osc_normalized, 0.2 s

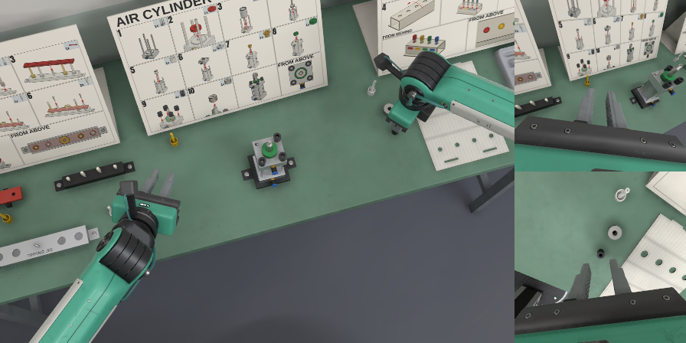R 705 -266 75, 0 1 -100, 62 -78 -1, 30. L 684 244 190, 72 -40 -57, -49 -87 -1, 19. Camera 291 169 1373, 29 -8 -95, -28 -96 0

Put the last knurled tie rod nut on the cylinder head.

[0.000, 0.000, -0.031, 0.000, 0.000, 0.000, 0.45, 0.000, 0.000, 0.000, 0.000, 0.000, 0.000, 0.66]
